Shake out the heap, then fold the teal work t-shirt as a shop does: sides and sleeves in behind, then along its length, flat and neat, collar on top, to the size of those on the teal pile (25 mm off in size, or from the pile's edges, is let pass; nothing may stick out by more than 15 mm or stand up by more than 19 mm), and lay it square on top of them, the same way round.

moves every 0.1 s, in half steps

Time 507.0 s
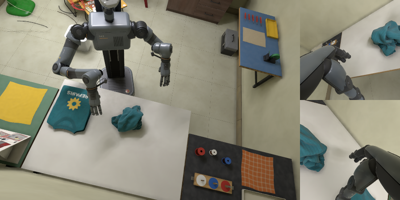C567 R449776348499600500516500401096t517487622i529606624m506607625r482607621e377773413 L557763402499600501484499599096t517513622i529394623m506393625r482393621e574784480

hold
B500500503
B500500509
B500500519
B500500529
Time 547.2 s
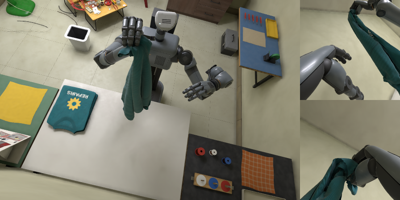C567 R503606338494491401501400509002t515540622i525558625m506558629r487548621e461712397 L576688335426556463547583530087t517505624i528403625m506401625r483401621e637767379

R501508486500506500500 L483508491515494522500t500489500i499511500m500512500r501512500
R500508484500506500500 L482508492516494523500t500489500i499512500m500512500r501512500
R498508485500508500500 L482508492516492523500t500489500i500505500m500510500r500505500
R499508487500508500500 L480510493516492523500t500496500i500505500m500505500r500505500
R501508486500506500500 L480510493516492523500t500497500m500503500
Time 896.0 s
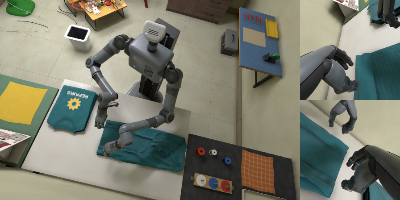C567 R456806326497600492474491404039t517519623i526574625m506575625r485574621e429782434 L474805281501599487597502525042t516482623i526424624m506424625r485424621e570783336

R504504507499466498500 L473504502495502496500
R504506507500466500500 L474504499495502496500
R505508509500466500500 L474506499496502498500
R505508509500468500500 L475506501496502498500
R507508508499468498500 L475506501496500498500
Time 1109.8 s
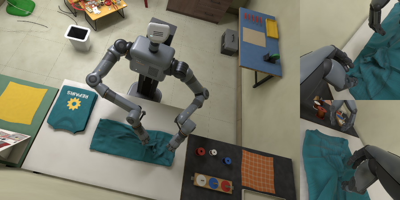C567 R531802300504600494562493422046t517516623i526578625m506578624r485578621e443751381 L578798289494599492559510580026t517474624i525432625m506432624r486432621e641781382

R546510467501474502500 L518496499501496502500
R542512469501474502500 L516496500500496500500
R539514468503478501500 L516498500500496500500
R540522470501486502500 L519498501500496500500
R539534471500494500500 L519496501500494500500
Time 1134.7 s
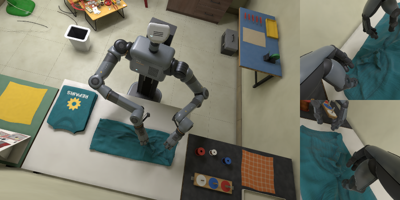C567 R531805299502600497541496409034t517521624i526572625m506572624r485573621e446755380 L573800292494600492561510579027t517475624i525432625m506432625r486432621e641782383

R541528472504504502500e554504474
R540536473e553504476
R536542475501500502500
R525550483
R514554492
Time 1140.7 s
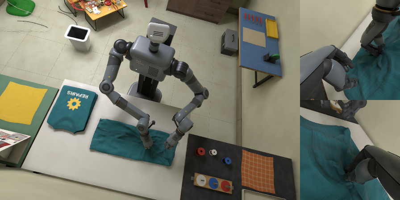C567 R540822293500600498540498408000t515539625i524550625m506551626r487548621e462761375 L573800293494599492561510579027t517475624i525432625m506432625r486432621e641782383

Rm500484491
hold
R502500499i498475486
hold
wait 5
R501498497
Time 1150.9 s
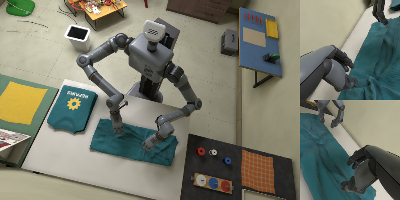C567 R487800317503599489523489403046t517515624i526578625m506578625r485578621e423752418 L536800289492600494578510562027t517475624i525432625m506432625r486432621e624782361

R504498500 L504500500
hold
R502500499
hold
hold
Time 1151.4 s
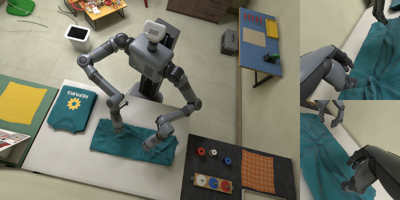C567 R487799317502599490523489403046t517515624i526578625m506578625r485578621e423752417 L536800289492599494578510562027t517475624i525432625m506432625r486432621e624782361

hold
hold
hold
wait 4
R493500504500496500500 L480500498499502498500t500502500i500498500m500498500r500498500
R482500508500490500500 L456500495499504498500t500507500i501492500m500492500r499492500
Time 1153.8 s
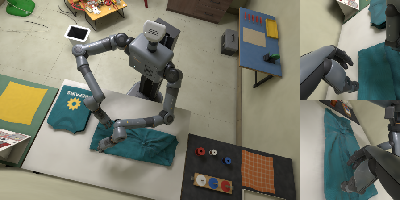C567 R461807329503600497570495429046t517515624i526578625m506578625r485578621e415744430 L464805286506599487596498528045t517484624i526423625m506422625r485422621e567776332

R479518512501480502500 L421528504494522494500
R484516509501484502500 L439524503495518496500
R490510506501488502500 L459518501498512497500
R498506504 L481510499
hold
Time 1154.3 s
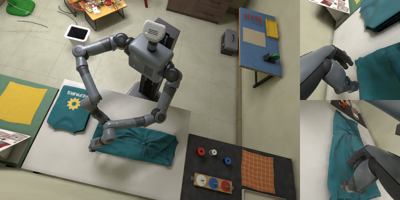C567 R458810331503600497578496437046t517515624i526578625m506578625r485578621e415745430 L452810286508598484598494517045t517484624i526423625m506422625r485422621e552771333

hold
hold
hold
R492506502 L488506503
R485512502 L476512502
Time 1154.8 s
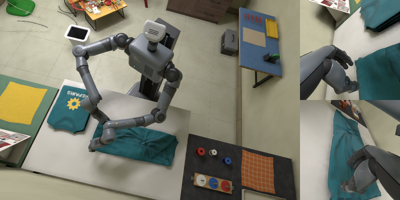C567 R458810331502600498578497437046t517515624i526578625m506578625r485578621e415746430 L451810286508598484598495517045t517484624i526423625m506422625r485422621e552772333

R477520504 L468518505
R478526506 L465524504
R481532504 L470532504
R488534503 L476534502
R492534502 L484536500
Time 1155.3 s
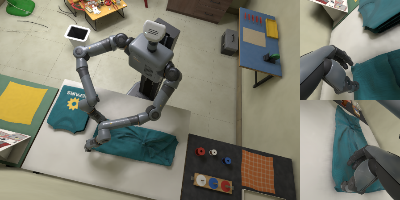C567 R452819332503600498578497437046t517515624i526578625m506578625r485578621e416749431 L442819287508598484598495517045t517484624i526423625m506422625r485422621e543771336

R496536500 L493538500
R497530499 L496532500
R500520500 L499522498
R501510502 L500510500
L501504502
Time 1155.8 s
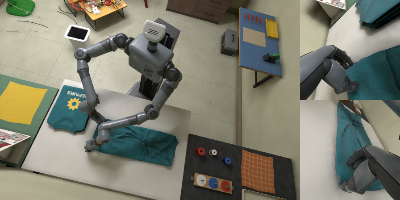C567 R452825332503600498578497437046t517515624i526578625m506578625r485578621e417753431 L441825287508598484598495517045t517484624i526423625m506422625r485422621e540772338

R500500500
hold
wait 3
R500500500 L502502499
R500504500 L502504499
R500506500 L499506498
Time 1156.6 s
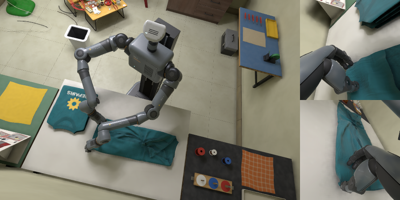C567 R452825332502600498578497437046t517515624i526578625m506578625r485578621e417753430 L442825287508598484598495517045t517484624i526423625m506422625r485422621e541772339

R500506500 L499508498
R500506500 L500506500
R500506500 L502508499i500499500
R500506500 L502510499
R500506500
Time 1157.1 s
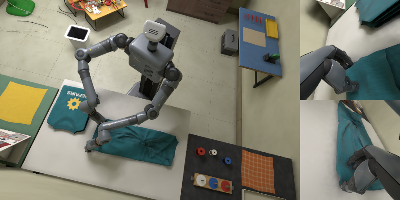C567 R452826332502600498578497437046t517515624i526578625m506578625r485578621e417754430 L441826287507598483599496517045t517484624i526423625m506422625r485422621e540772339

R500506500 Li500498500
R500506500502500499500 L503510498
R500506500 Li500498500
R500508500 Li500498500
hold
L501510497
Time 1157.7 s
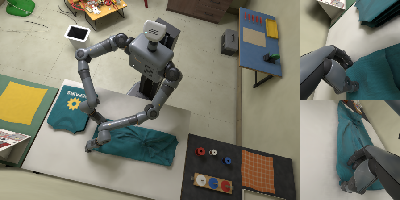C567 R452827332503600498578497437046t517515624i526578624m506578624r485578621e417754430 L441827287507598483599496517046t517484624i526422624m506422625r485422621e540772339

hold
hold
Rm500501500 Li500498501
Ri500501501
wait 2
Li500497500
Ri500501500
hold
Rt500502500i500498500m500500501r500499500 Lt500499500i500499501m500501500r500501500
Rt500505500i499494500m500496501r500495500 L503510498t500495500i500504501m500505500r500505500
R502508499499500498500m500495500 Li500505500
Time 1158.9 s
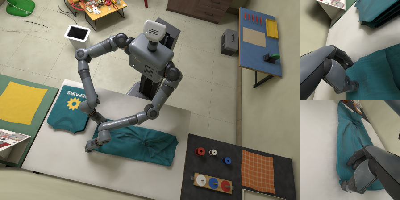C567 R452827332503600497578496437041t517518624i526575625m506576625r485575621e417754430 L441827287507598483599496516041t517482624i526424625m506425625r485425621e540772339

Rt500505500i499493500m500494500r500495500 L505512497t500495500i499506500m500505500r500505500
R499508498t500504500i499493500m500494500r500495500 L506512499501500495500t500496500i499506500m500505500r500505500
R501508497t500504500i499492499m500495500r500495500 Lt500496500i499505500m500505500r500504500
R502508499501500497500t500504500i499492499m500494500r500495500 Lt500495500i499506500m500506500r500505500
Rt500505500i499493499m500495500r500495500 L506512499500498496500t500495500i499506500m500506500r500504500
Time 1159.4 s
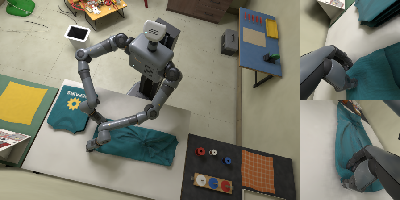C567 R453827332504600497578494437027t516523624i525565625m506567625r486567621e417755430 L442827287508598484599495516027t517476624i525432625m506433625r486432621e540772339

R500508500t500505500i499494500m500495500r500495500 L506510499501498495500t500495500i499506500m500506500r500504500
R501508497t501505500i500495500m500495500r500495500 Lt500495500i499506500m500506500r500504500
R501508497499500498500t501506500i499494500m500494500r500495500 L503512498t500494500i499505500m500506500r500504500
Rt501506500i499494500m500494500r500495500 L505512497500500496500t500494500i499505500m500506500r500504500
R500508500t500506500i499493500m500494500r500495500 L506510499t500494500i500505500m500506500r500505500
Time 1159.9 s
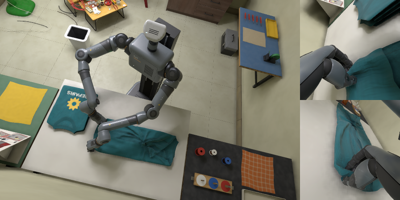C567 R453827331505600496578493437014t517529624i525559626m506560625r486560621e417755430 L443827287510598484598493517011t516469624i525441625m506442625r486439621e540772339

R502508499t500507499i499492499m500494499r500495500 Lt500493499i500505500m500506499r500505500
R502508499499500498500t500507499i499491498m500494499r500495500 L505512497502500496500t500492499i499506500m500506499r500505500
Rt501508499i499491498m500494499r500495500 Lt501492499i499506499m500506499r500505500
Rt501502499i500497499m500495500r500494500 L504512500500498496500t501497499i500501499m500506499r500505500
Rm500495500r501494500 Lt501493498i500502499r500505500
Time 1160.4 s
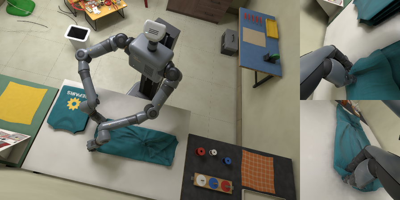C567 R454826331506600495578492437005t516531624i524552625m506554625r487552621e417756430 L443827287511598484598491517006t516468625i524445625m506447626r487446621e540771339

R499508498m500494499 Lt503477492i499512496m500506496r501507500
Rt501506499i500496499m500498499r500497499 L503510498t505462484i498521492m500510494
R498508501t503523493i499487495m500495497 Lt507455476i498525487m500513492
Rt505537485i498479490m500491495 L502512499
Rt507544478i498475486m500488493 Lt508456476i498525487m500515492
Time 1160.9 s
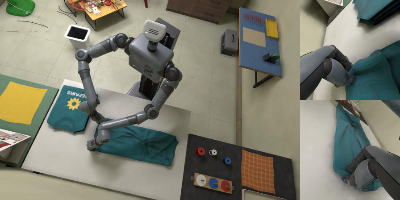C567 R454827331506600495578492437002t516531624i524549624m506551624r487548621e417756430 L443827287512598484598491518002t515465624i524447625m506446626r487453621e540771339

hold
Rt507543478m500488493r500499500
hold
Rm500487493 Lt508456476
hold
Rt507542478 L503512498
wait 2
R499502498 L501506497
R497496499 L501500497
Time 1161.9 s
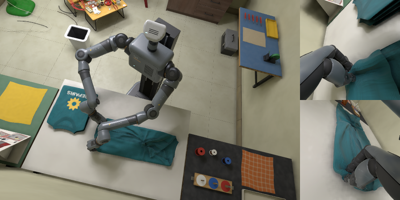C567 R454826331506600495578492437001t515533624i524550625m506552625r487549621e417756430 L443827287512598484598491518002t515465624i524447625m506446626r487453621e540771339

R496488500 L499492498
R496480500 L497482499
R497476502 L497476502
R497478502 L495476503
R497482502 L496482500
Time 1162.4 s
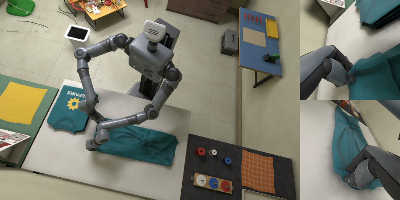C567 R452821331506600495578492437001t515533624i524550625m506552625r487549622e416753432 L442822287512598484598490518002t515465624i524447625m506446626r487453621e540770338

R497488499 L497488499
R497494499 L498494501
hold
hold
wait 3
R503500501
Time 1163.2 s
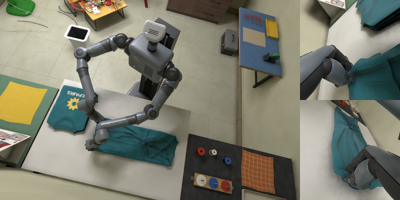C567 R452820331506600495578492437001t515533624i524550625m506552625r487549622e416753432 L442821287513598484598490518002t515465624i524447625m506446626r487453621e539769338

hold
hold
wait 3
R494490501 L494488501500502504500
R486476504499500498500 L488474503497502511500
R477462508499502498500 L481462506496502516500
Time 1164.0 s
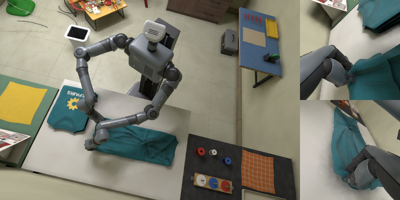C567 R451818332507600495577492437001t515533624i524550625m506552625r487549622e416752433 L440818287508598483598494517002t515465624i524446625m506446626r487453621e540770337

R470456512499502498500 L474456508495504519500
R469452511 L472452507494504522500
R467454510499500498500e491474517 L470452508492504523500
R465454511499502498500 L468454509494504522500
R467454510499502498500 L470456508494502522500m500516491
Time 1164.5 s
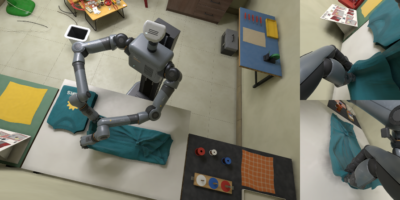C567 R443806334508599494576490436001t515533623i524550625m506552625r487549622e413746438 L433807289490597478598513513002t515464624i524446625m506446626r487453621e543771337

R466456508499500498500 L468456509495502519500
R462458510499500498500 L467458510496502516500
R462456510498500497500 L464456509495502515500
R461456509 L464458509494502513500
R461458509498500497500 L465458511495502515500
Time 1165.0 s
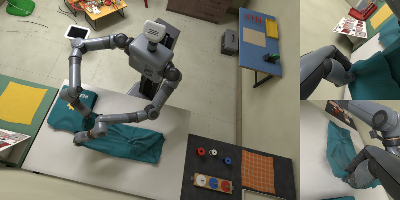C567 R432793337510599492576487436001t515533623i524550625m506552625r487549622e412742442 L422793292473593473595530510002t515464624i524446625m506446626r487453621e540770338

R462460510 L464458509495502515500
R460460511499502498500 L462460510495502515500i498526486
R458460511499502498500e498480508 L460460511495502515500m500517491
R458460511498500497500 L462462510494502513500
R459462510498500497500 L463464512494502513500
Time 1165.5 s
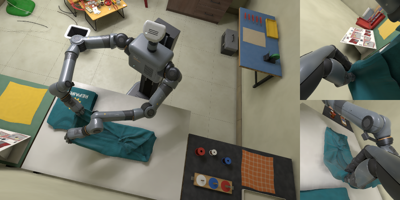C567 R422783339512599490575484435001t515533623i524550625m506552625r487549622e411738444 L412783294462587470590542507002t515464624i524446625m506445626r487453621e534767340

R467470507 L470472508497500511500
R478480506 L478482506498500508500
R490490503500500500500 L490488503
R498498501
hold
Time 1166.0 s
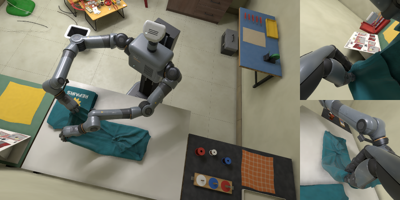C567 R415777341513598489574483436001t515533623i524550625m506552625r487549622e411737444 L406777296456584468587548506002t515464624i524446625m506445626r487453621e530765342

hold
hold
hold
L500500500
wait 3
R499500503 L499500503
hold
hold
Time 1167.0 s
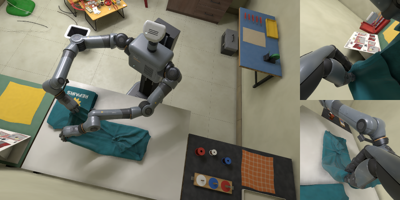C567 R415777341513598489574483436001t515533623i524550625m506552625r487549622e411737445 L406778296456584468587548506002t515464624i524446625m506445626r487453621e530765342

hold
hold
R502498499 L502498499
hold
hold
L500500500
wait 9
R511490498 L510490497e513490483
R523480496500498500500 L522478494501502497500e523488475
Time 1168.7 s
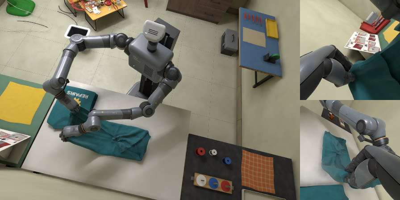C567 R416777341514598489574483435001t515533623i524550625m506552625r487549622e411737444 L406777296456584468587548506002t515464624i524446625m506445626r487453621e531764341

R534468492 L534468492500502496500
R543462491501496502500 L542464489500502496500
R548462491 L545464490500502496500
R548466491500496500500 L545466490501502495500
R547470489500494500500 L547468489501502495500
